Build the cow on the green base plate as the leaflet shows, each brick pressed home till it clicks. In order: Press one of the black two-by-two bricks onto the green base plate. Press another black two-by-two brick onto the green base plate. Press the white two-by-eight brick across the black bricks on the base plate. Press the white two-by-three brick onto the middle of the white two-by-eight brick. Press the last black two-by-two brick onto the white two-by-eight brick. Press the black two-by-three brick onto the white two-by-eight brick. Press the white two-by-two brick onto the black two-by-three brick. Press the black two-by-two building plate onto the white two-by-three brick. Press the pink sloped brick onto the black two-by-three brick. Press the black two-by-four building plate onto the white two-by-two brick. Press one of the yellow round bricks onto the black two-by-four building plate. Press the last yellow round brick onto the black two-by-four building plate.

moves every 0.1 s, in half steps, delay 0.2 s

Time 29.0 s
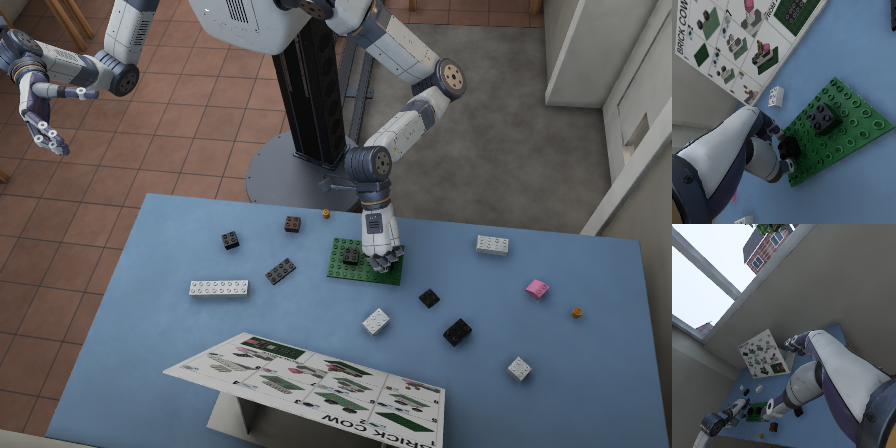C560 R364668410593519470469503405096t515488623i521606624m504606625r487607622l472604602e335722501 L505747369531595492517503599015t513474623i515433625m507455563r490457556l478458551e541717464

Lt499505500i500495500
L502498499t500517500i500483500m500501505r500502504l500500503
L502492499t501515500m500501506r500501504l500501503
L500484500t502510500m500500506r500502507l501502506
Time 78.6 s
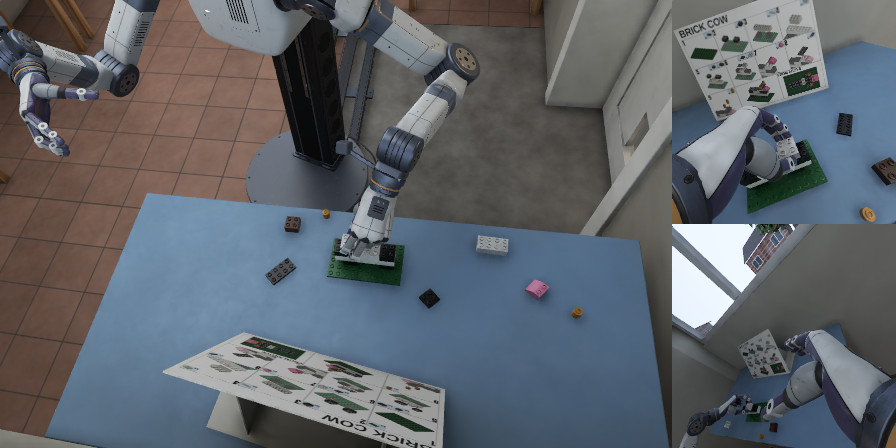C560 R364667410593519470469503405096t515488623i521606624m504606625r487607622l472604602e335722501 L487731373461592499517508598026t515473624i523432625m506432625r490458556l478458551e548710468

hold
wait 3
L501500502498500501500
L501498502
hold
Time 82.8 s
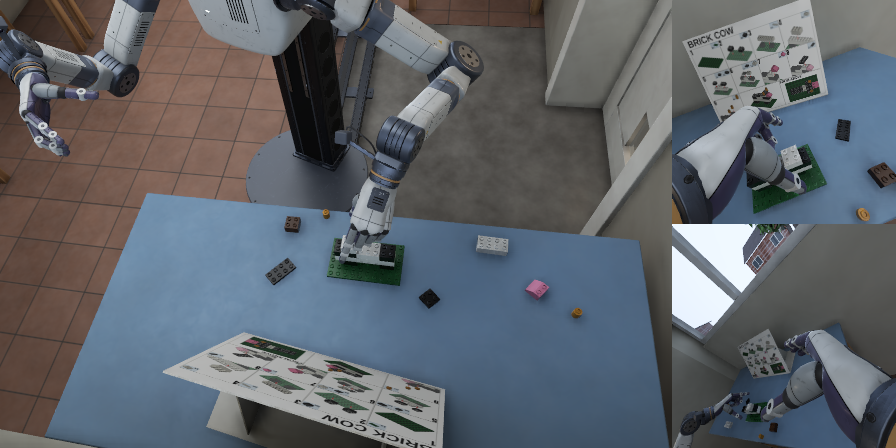C560 R364667410593519470469503405096t515488623i521606624m504606625r487607622l472604602e335722501 L487724373461592499517509598070t515510624i517396624m506455584r490460566l479461559e549707466

Lt500501500m500500496
hold
hold
L510500493499506496500t500488502i499517500
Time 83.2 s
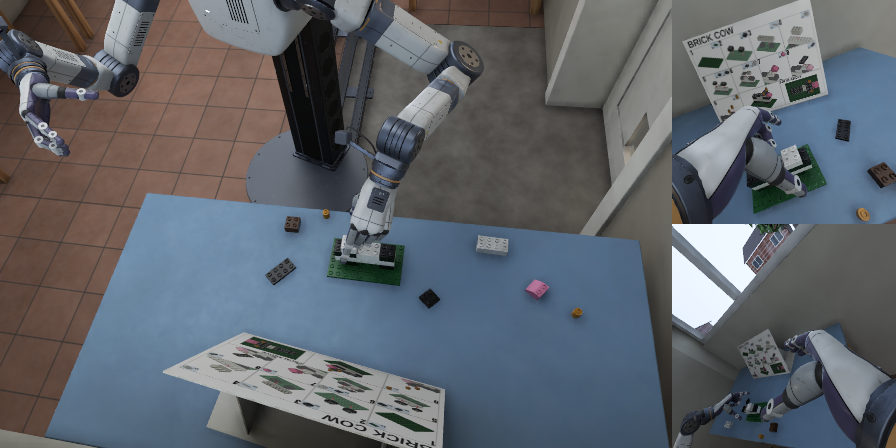C560 R364667410593519470469503405096t515488623i521606624m504606625r487607622l472604602e335722501 L487724373461592499517509598072t515512623i516395623m506456575r490460566l479461559e549707466

L524502484496514493500t500486502i499519497
L539506473494522489500t500486501i500516493
L552508466494526487500i501513484
L557508463493530485500
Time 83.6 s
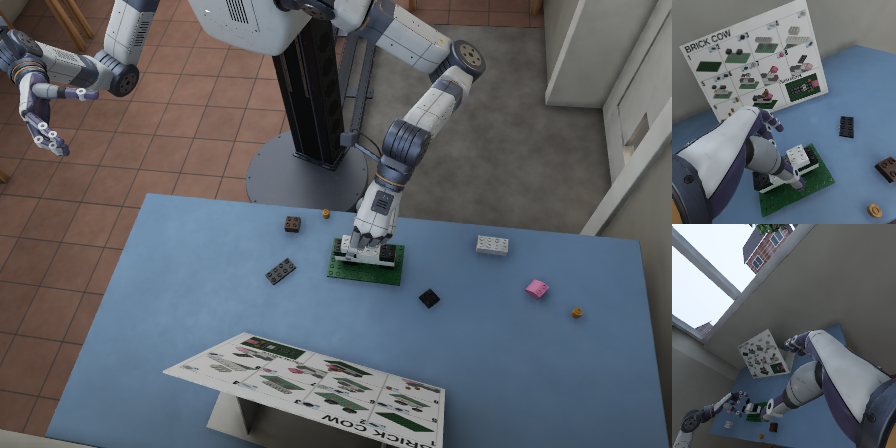C560 R364667410593519470469503405096t515488623i521606624m504606625r487607622l472604602e335722501 L490725371464593499524510597052t515502625i515412622m506457575r490460566l479461559e550706465

L557508463493532483500t500500497i500503493
L557508463493532483500t500495493i500501498
L557508463493530483500t501489484
L557510463491530484500t500489484
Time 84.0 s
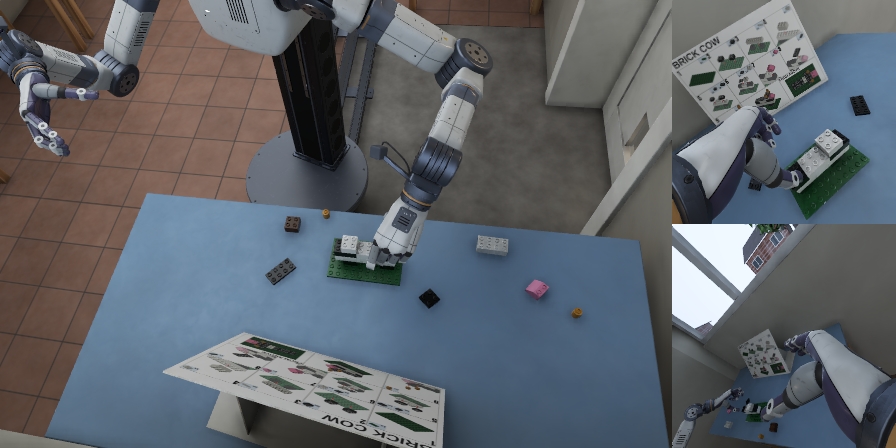C560 R364667410593519470469503405096t515488623i521606624m504606625r487607622l472604602e335722501 L503727363475597502546510588041t515495624i516422608m506457575r490460566l479461559e552700460

L557510463491532484500t500495496i500502499m500500499
L559508462493532483500t500499504i501505499m500500497r500500498l500500499
L556514465493530483500t500499497i500499500m501500500r499500500l500500501
L553534468493528485500t500499497i500501500l501500500
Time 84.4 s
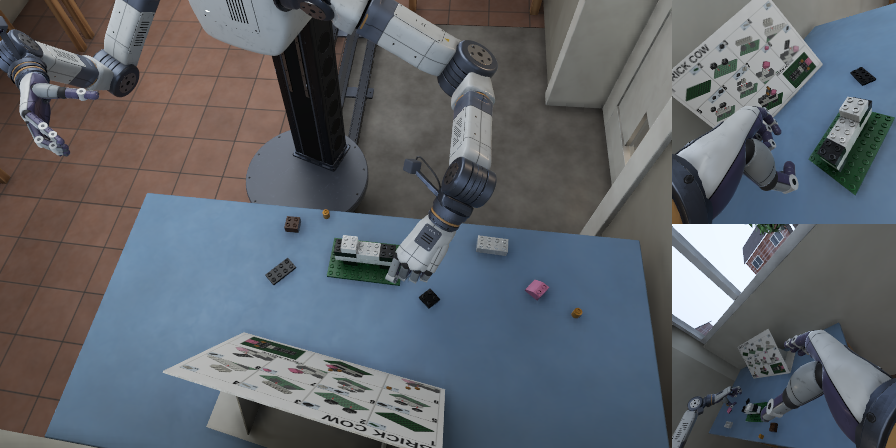C560 R364667410593519470469503405096t515488623i521606624m504606625r487607622l472604602e335722501 L516729355486599500566509574029t516484611i516424607m506457574r490460566l479461559e552695451

L546556473494524487500t500500494i499497500m500500502r500500501l500500501
L528558483496514493500t499502501i500501500m499500500
L510550493499506496500t500500498i500498500
L502530499
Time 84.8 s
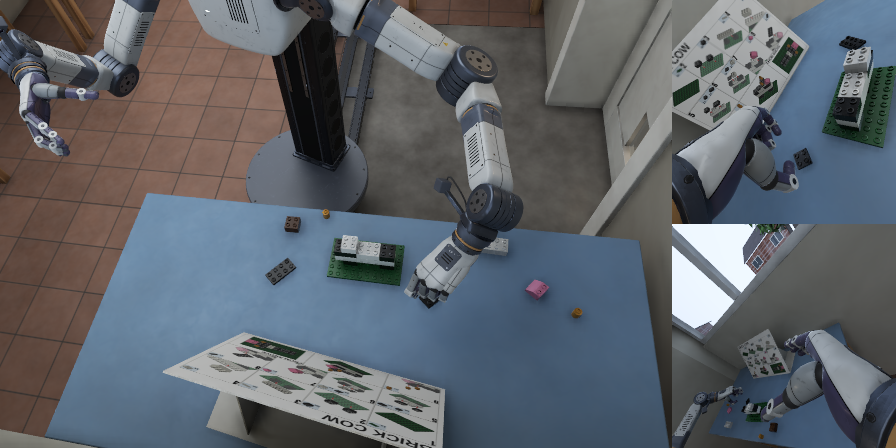C560 R364668410593520470469503405096t515488623i521606624m504606625r487607622l472604602e335722501 L526737348495600498580505560028t516483608i516424607m506457574r490460566l479461560e550691443

hold
hold
hold
hold
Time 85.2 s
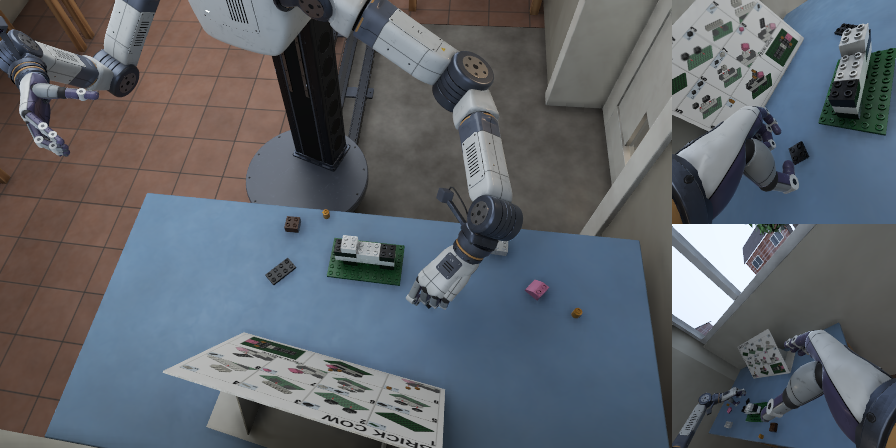C560 R364667410593519470469503405096t515488623i521606624m504606625r487607622l472604602e335722501 L527742348496600498581504559028t516483607i516423607m506457574r490460566l478461560e548693441

L500520500
L500542500
L500552500e490516501
L501548502
L501530502
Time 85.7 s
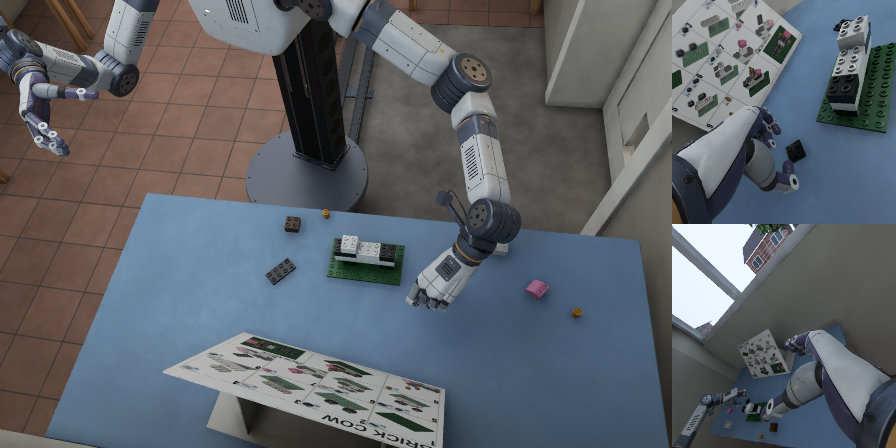C560 R364667410593519470469503405096t515488623i521606624m504606625r487607622l472604602e335722501 L527746348496600498581504559028t516483607i516423607m506457574r490460566l478461560e547695441

L500516500
L500508500
L500506500
hold
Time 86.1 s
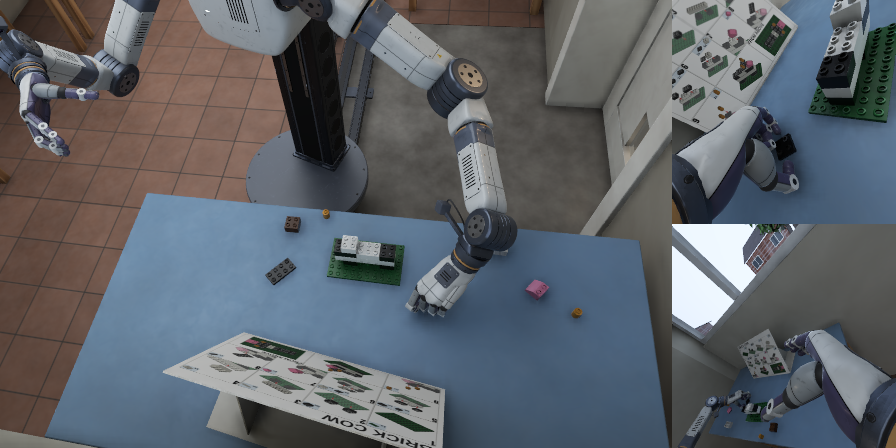C560 R364667410593519470469503405096t515488623i521606624m504606625r487607622l472604602e335722501 L527754348496600498581504559028t516483607i516423607m506457574r490460566l479461560e546697441

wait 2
Lt501495500i500505501
L500502500
Lt501495500i501505500
Li501505500
